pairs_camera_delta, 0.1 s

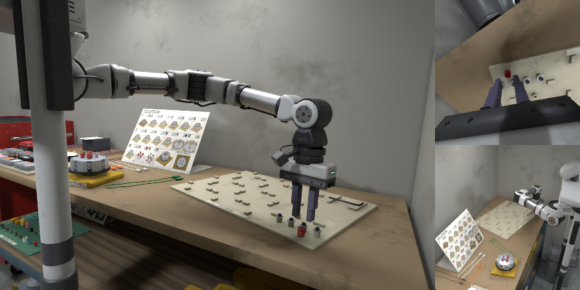R 194 155 621, -4 99 15, -68 -13 72, 25. Base. Camera 299, 4 -99 -14

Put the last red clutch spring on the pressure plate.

position x=-1 y=+10 z=+2 | base forward=+0 left=+0 turn_left=+0.0
